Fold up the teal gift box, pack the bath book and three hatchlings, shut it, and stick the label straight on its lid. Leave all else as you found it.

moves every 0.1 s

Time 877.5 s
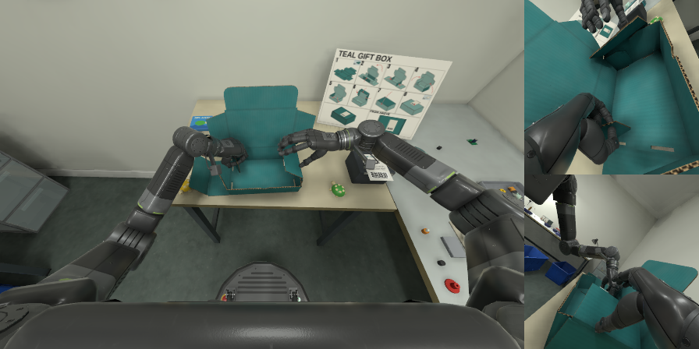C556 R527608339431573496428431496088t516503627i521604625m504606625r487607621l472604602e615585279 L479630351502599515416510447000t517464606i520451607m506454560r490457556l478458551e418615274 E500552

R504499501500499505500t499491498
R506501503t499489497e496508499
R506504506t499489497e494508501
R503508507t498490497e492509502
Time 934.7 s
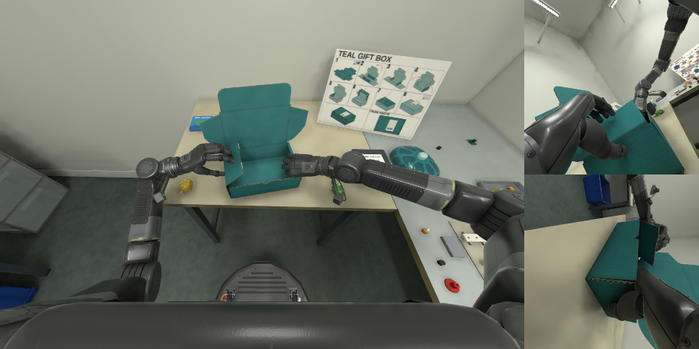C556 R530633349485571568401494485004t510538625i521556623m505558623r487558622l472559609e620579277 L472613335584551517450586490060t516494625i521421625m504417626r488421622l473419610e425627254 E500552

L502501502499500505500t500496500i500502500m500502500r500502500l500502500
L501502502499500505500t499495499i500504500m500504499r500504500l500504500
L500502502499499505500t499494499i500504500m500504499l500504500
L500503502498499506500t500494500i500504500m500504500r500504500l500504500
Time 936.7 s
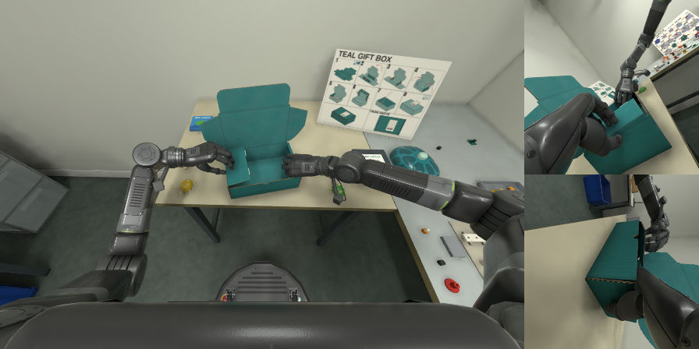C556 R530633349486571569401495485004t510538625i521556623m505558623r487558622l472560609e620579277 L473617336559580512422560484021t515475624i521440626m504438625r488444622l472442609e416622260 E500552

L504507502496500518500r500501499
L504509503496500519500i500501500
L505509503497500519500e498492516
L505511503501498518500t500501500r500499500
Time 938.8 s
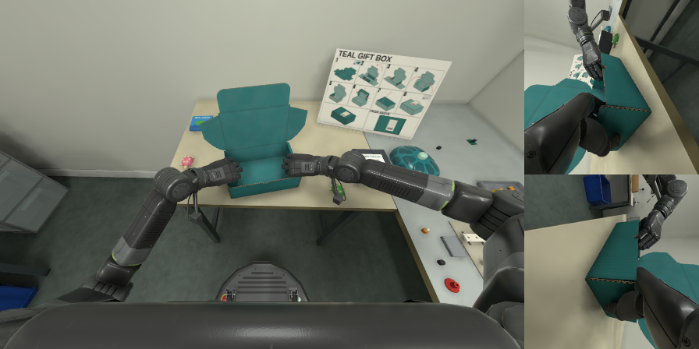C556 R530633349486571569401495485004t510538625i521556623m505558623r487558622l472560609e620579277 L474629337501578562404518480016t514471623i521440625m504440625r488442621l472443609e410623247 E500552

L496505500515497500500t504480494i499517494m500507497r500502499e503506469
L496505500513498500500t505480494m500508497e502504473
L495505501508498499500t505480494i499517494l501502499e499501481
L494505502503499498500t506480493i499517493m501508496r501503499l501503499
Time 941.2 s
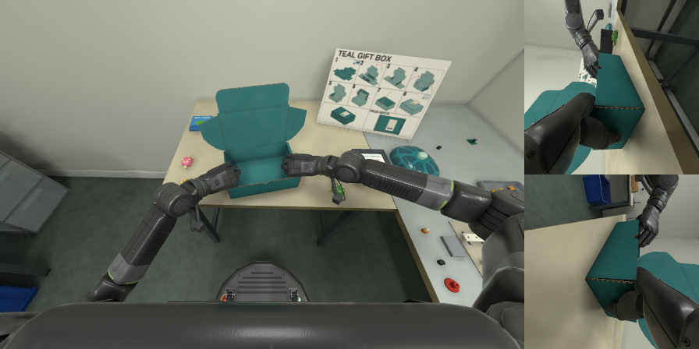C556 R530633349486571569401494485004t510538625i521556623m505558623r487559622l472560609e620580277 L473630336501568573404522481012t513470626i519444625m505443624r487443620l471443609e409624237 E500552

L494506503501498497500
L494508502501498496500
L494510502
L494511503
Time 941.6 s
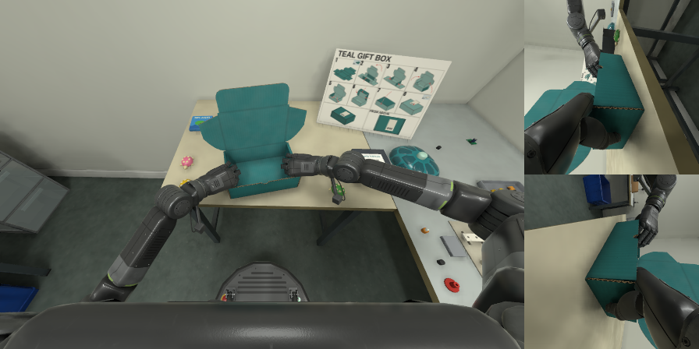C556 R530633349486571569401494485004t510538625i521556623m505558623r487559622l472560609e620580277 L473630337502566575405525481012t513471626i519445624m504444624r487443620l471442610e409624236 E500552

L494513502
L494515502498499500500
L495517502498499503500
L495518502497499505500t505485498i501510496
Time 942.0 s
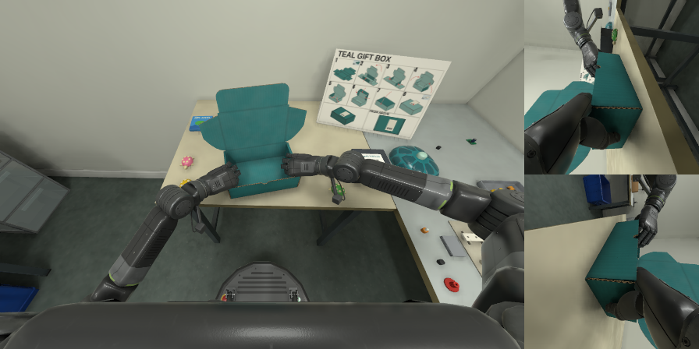C556 R530633350486571569401495485004t510538625i521556623m505558623r487559622l472560609e619580278 L473631337500566575404521481008t512470626i519448623m505446623r487444620l471442610e410624236 E500552

L496519502496500507500t505486498i501510496m500510495
L496520503496500508500i501509495m500509494
Lt505487498i500509495m501509494
Li500509495m501509494
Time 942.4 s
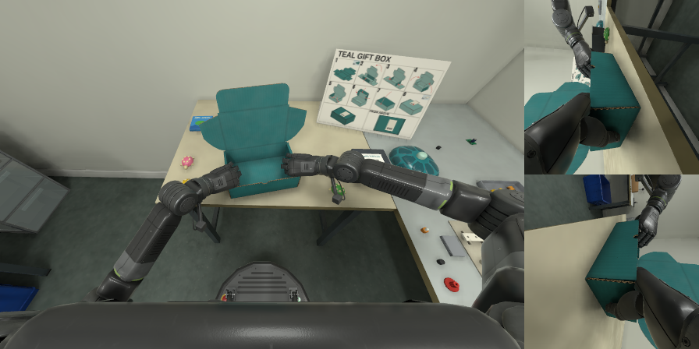C556 R530633350486571569401495485004t510538625i521556623m505558623r487559622l472560609e619580278 L473632337495569572403513480005t511470627i521451622m505449621r487447618l471445609e411625240 E500552

hold
hold
L494515502500499500500t505475493i499496502m500495503r500495503l501500500
L494513502501499498500t507462486i498501500m500498502r500496503l501501500
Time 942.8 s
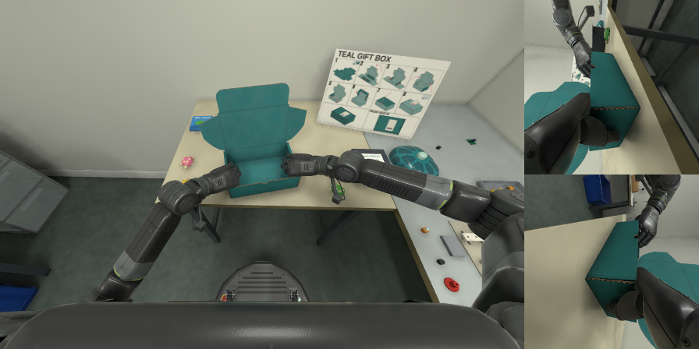C556 R530633350486571569401495486004t510538625i521556623m505558623r487559622l472560609e620580278 L472632337495570572403514479005t511468627i521449623m504446623r487444620l471443609e411625240 E500552

L494510502501500497500t509454479i498508497m500502500r501499501
L495508502502501496500t509456479i499510495
L495506502503501495500r500503499
L495504502503502495500
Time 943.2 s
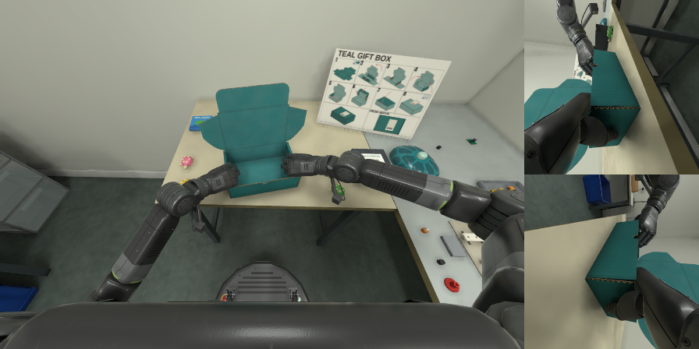C556 R530633349486571569401494486004t510538625i521556623m505558623r487559622l472560609e619580277 L472632336496570571404517477004t510465626i520448623m504445624r488442621l471440610e411625238 E500552

L495503502503502496500r500503499
Lt509458480
L496504502m501506497
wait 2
L496506502
L496508502
L496510502
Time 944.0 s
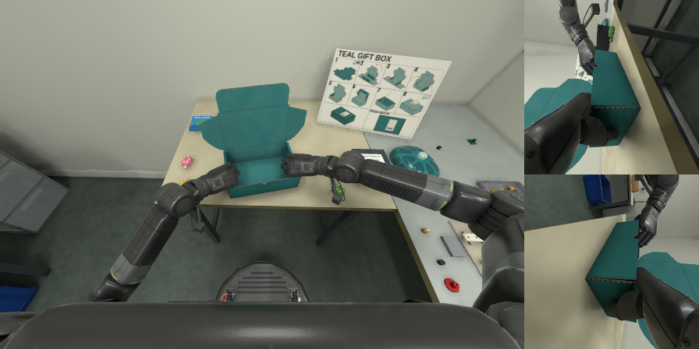C556 R530633349486571569401495486004t510538625i521556623m505558623r487559622l472560609e620580277 L472632336497570572404519478004t510465626i520448623m505445624r488442621l472440610e411625237 E500552

L496511502
L496513502
L496515502e494498489
L496517502e494498489
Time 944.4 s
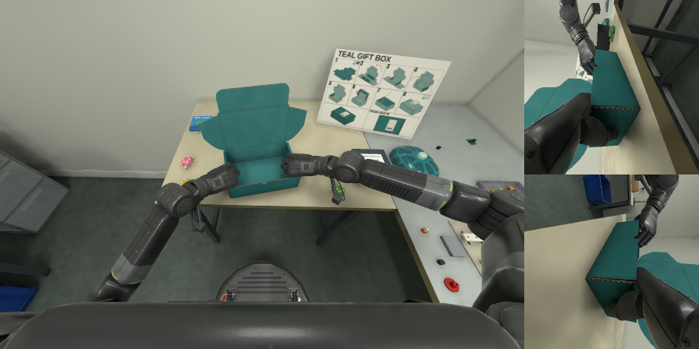C556 R530633350486571569401495486004t510538625i521556623m505558623r487559622l472560609e619580278 L472632337497570572405519477004t510465626i520448623m505445624r488442621l472440610e411625237 E500552

L496518502e493497490
L496519502502503503500e494498493
L496519502501503507500
L497519502501503509500
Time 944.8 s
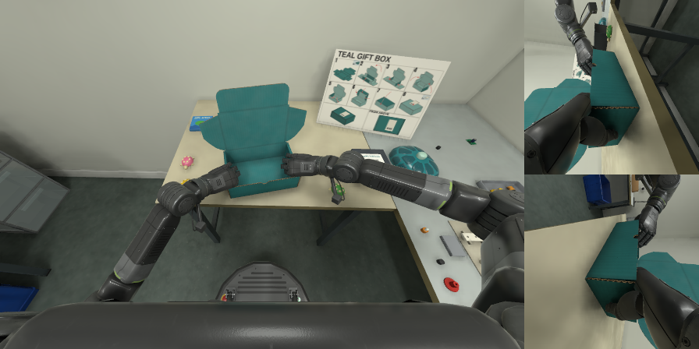C556 R530633350486571569401495486004t510538625i521556623m505558623r487559622l472560609e619580278 L471632337494570571404514477004t509464626i520447623m505444624r488442621l471440610e412626239 E500552

L498519502501502509500
L498518502501502507500
hold
hold
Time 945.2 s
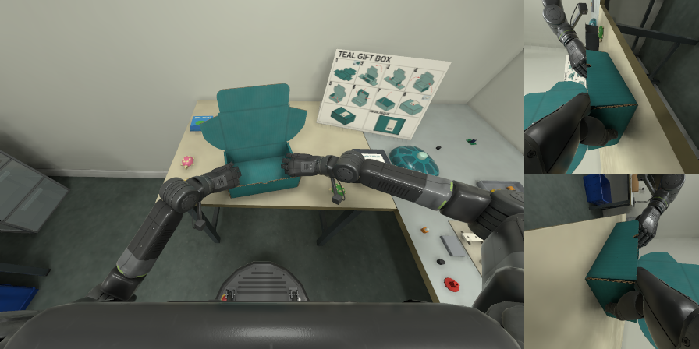C556 R530633350486571569401495486004t510538625i521556623m505558623r487559622l472560609e620580278 L472633337490571570402506479003t510463625i521445624m505444624r488443621l471442610e413625242 E500552

L498516502503500499500
L497513502504500496500
L497511502504500495500
L497508502504500494500
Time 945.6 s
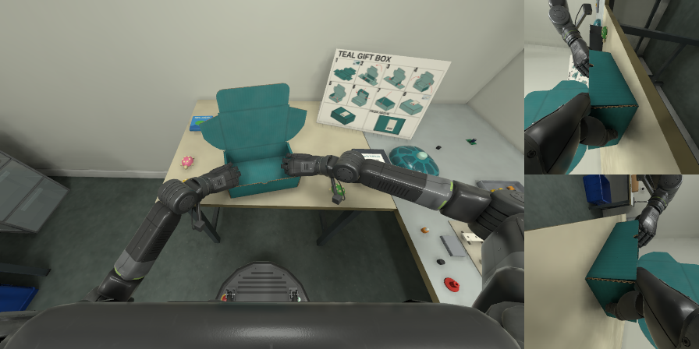C556 R530633350486571569401495486004t510538625i521556623m505558623r487559622l472560609e620580278 L471632337493571570403511479004t509464625i521446624m505444624r488442621l471441610e412625240 E500552

L497506502504501493500
L497505502505501492500
L497507502
L497509502
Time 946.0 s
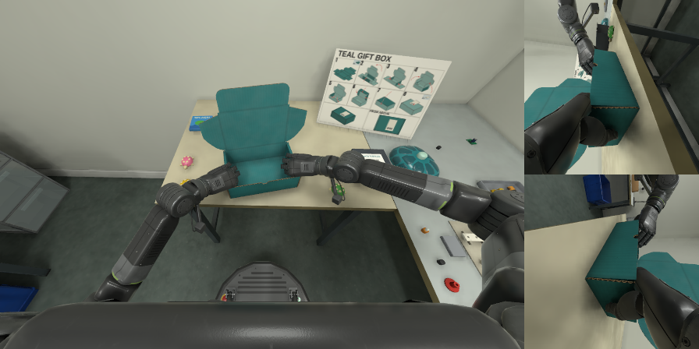C556 R530633349486571569401495486004t510538625i521556623m505558623r487559622l472560609e620580277 L472632337496570571404518477004t509464626i521447623m505444624r488441622l472439611e412625237 E500552

L497511502
L497513502
L497515502
L497517502
L497517502502503502500
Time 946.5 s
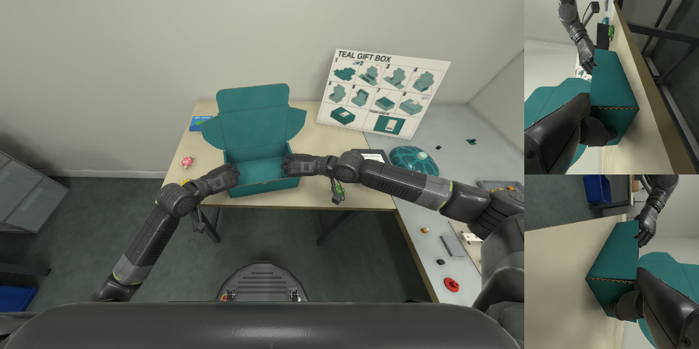C556 R530633350486571569401495486004t510538625i521556623m505558623r487559622l472560609e619580278 L471633337496570571405519476004t509464625i521447623m505444624r488441622l472439611e412625237 E500552

L497518502501503507500
L498518502501504509500
L498518502501503509500
L498518502501502507500
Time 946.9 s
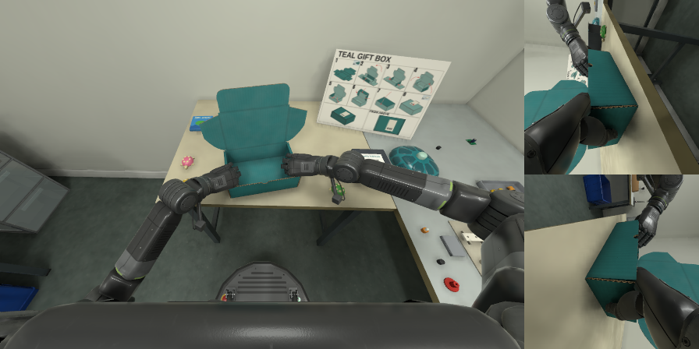C556 R530633350486571569401495486004t510538625i521556623m505558623r487559622l472560609e620580278 L472633337491571570403508478003t509463625i521445624m505444624r488442621l471441610e412625241 E500552

hold
hold
L498515502503500499500
L498513502504500496500
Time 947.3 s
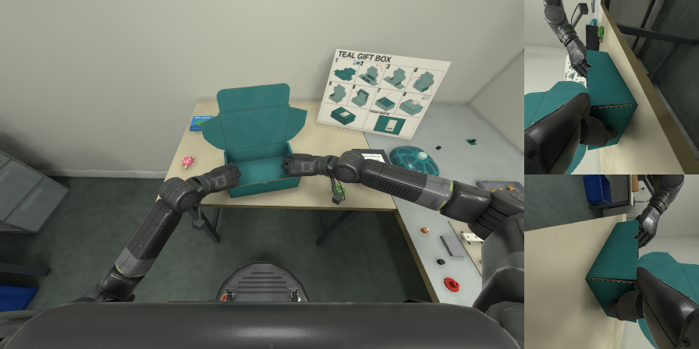C556 R530633350486571569401495486004t510538625i521556623m505558623r487559622l472560609e620580278 L472633337491571570402508479004t509463625i521445624m505444624r488442621l471442610e412625242 E500552

L498511502504500495500e499501481
L497508501504500494500e498500482
L497506501504501493500
L497505501505501493500
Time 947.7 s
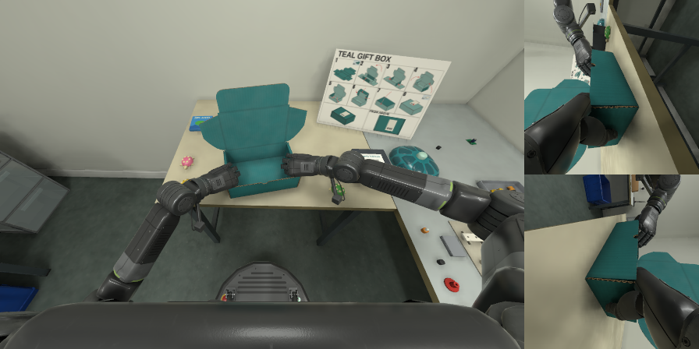C556 R530633349486571569401495486004t510538625i521556623m505558623r487559622l472560609e620580277 L471632337495571571404515478004t509464625i521446623m505444624r488442621l472440610e412625238 E500552

L497506502504501494500
L497508502504502496500
L497511501
L497513501
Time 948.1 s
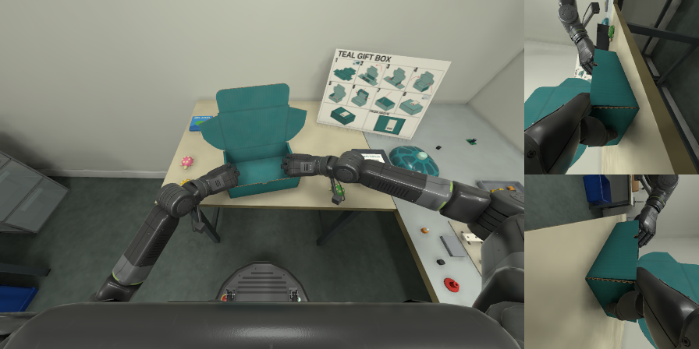C556 R530633350486571569401495486004t510539625i521556623m505558623r487559622l472560609e620580277 L471632337497570572404519477004t509464625i521447623m505444624r488441622l472439611e412625236 E500552

L497515502
L497516502503503499500
L497517502502503502500
L498517502502503506500
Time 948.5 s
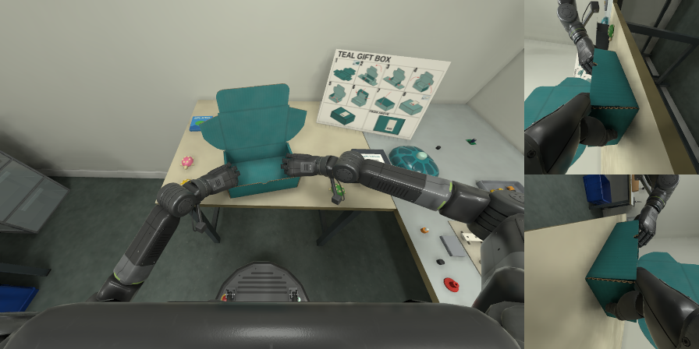C556 R530634350487571569401495486004t510538625i521556623m505558623r487559622l472560609e619580278 L471633337495571571404517476003t508463625i521447623m505444624r487441622l472438611e412626238 E500552

L498517502501503509500
L499518502501503510500
L499518502501502507500
hold
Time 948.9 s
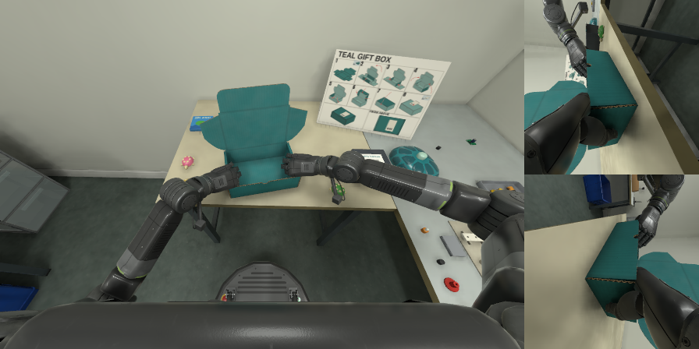C556 R530634350487571569401495486004t510538625i521556623m505558623r487559622l472560609e620580278 L472633337490571570402507479003t509463625i521445624m505444624r488442621l471442610e413625242 E500552

hold
R502511500 L499514501
R501509500 L499510501
R500507500 L500507501
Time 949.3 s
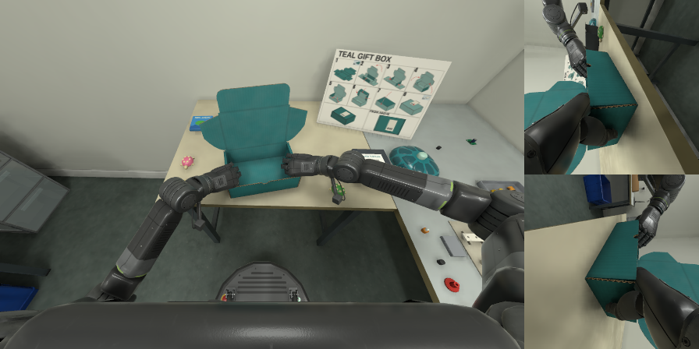C556 R530633349487571569401495486004t510538625i521556623m505558623r487559622l472560609e620580277 L471633337490571569402506479003t509463625i521445624m505444624r488442621l471442610e413625241 E500552

R500506500 L500503502503501502500
R499504500 L500502507503503501500
R499502500502500501500 L500502512503505501500
R499502500502503501500 L500502517503506500500
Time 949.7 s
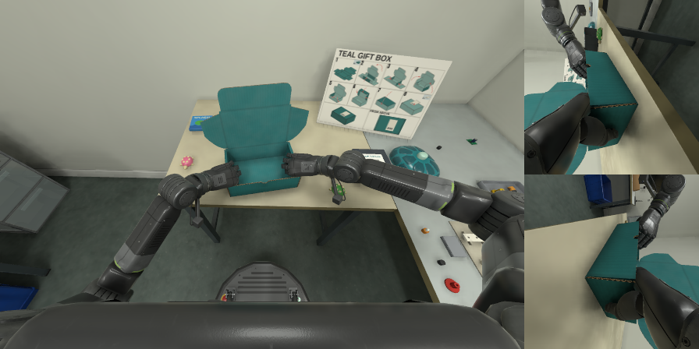C556 R530633349488572569401496487004t511538625i521556623m505558623r487558622l473559609e620580276 L471632339492571570401505484004t510463625i521445624m505444624r488443621l472443610e410624243 E500552

R499502500502506502500 L500502519502507500500
R499502500502507502500 L500502520502507500500e495494516
R499502500502507502500 L500503519502507500500
R499502500502508502500 L501503517502507500500
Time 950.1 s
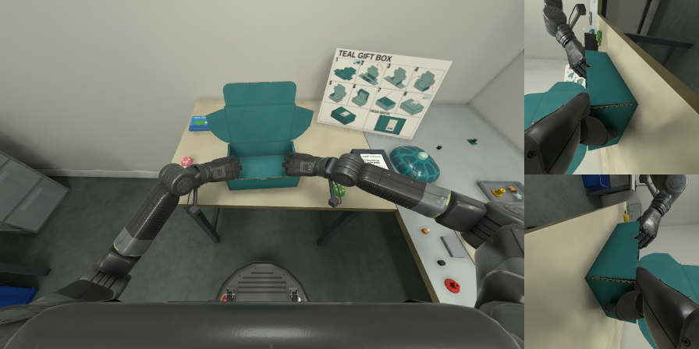C556 R532633350496571570400496499004t511538625i521556623m505558623r487558622l473559609e619585273 L472632345499571571400505494004t510463625i521445624m505444624r488443621l472443610e408621250 E500552

R499502500502508502500 L500503516502506500500
L500503511502504499500
R498502500
hold
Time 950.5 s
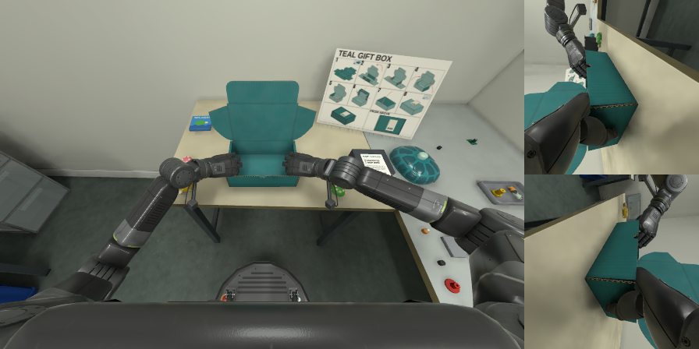C556 R532633350500571571400495505004t511538625i521556623m505558623r487558622l472559609e618589271 L472632348503570571400505499004t510463625i521445624m505444624r488443621l472443610e406619255 E500552

hold
R496501500501498505500t504521493i499495498m500498499r500498499l500499500 L499500502501501495500t504479493i500507498m500503499r500501500l500502500
R494499500501496508500t500499500i500499500m500499500r500499500l500499500 L498498502501501490500t500501500i500501500m500501500r500501500l501500500
R494494500502496509500i500501500m500501500r500501500l500501500 L498493502502501490500i500499500m500499500r500499500l500499500
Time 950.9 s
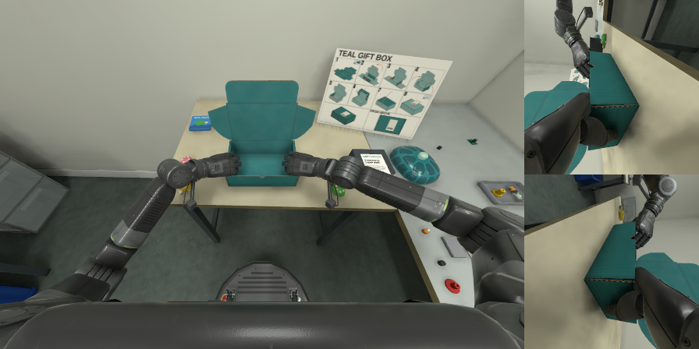C556 R531633350494571570401490502007t510534626i521555623m505557623r487558622l473559609e619588271 L472632348509570571401513500007t510466626i521445624m505444624r488442621l473441610e405618253 E500552

R496489499502497507500t501501499i501503500m500503500r500502500l500502500 L499487501501501494500t500500499i500497500m500498500r500498500l499498500
R498481499499499506500t501501499i500504500m500504500r500503500l500503500 L500479502497499496500t500499499i500496500m500497500r500497500l499498500
R499475500496501505500t500501499i500504500m500504500r500504500l500503500 L500474503492498497500t501499499i500496500m500497500r500497500l499498500
R500470503490503503500t502493498i500510501m500509501r500508500l500507500 L500471505488497498500t503507499i500491501m500491501r500492500l500491499
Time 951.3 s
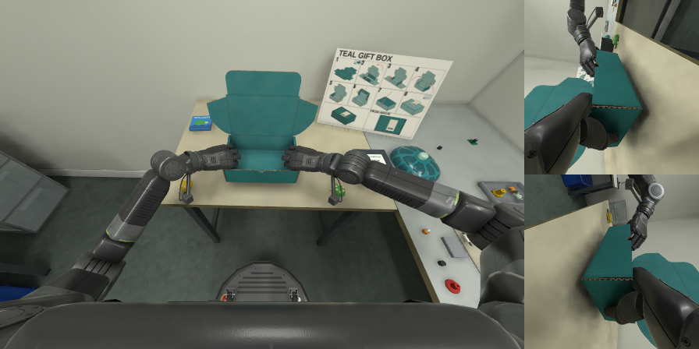C556 R530625350489572568402482503014t511532625i521560623m505562623r487562622l473563609e621584272 L472623349511574566402518497014t510469626i521441624m505440624r488439621l472438610e404617257 E500552

R500468505485504502500t503485498i500517502m500515502r501509500l500509500 L499470507485496498500t505512498i500485501m500486501r500491500l500489499
R500465506482504502500t504487499r500510500l500509500 L498470508484495499500t505513498i500486501m500487501r500490500l501490499e508487534
R501468504482504501500t502494500i500507501m499505501r500506500l500507500 L498472507485496499500t502506499i500492500m499493500r500493500l500492499
R501478502488503501500t501500500i500500501m499499500 L499482503490497499500t500501500i500499500m499499500l500496500
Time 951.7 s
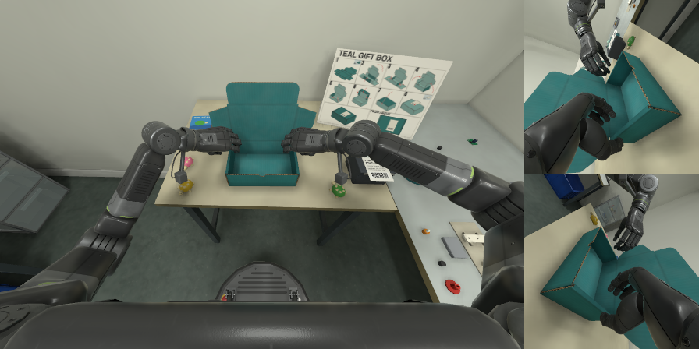C556 R531612351491586549402482513041t515519624i521575625m504575625r487573622l473574609e620576278 L471612352510586550402518488040t515481624i521426625m504426625r488427621l473425609e407612269 E500552

Ri500498500 L499492500t500498501r500499500
Rt500501500i500497500 Lm500501500
L500499499
hold
hold
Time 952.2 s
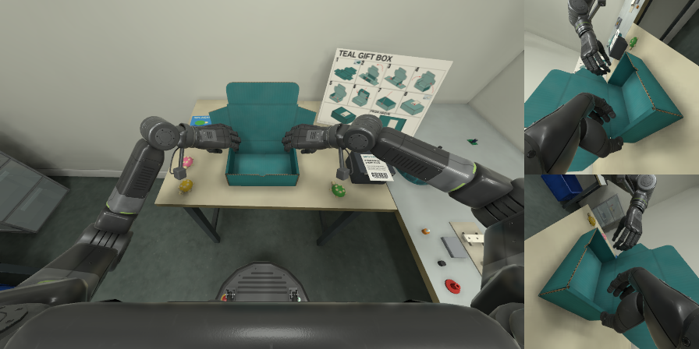C556 R531612351490587548403482514037t515520624i521572625m504573625r487573622l473575609e620575279 L471612352509587549403518487037t515479625i521427625m504427625r488427621l472424609e407611271 E500552

R499499499
R499498498 L499498497
hold
hold
hold
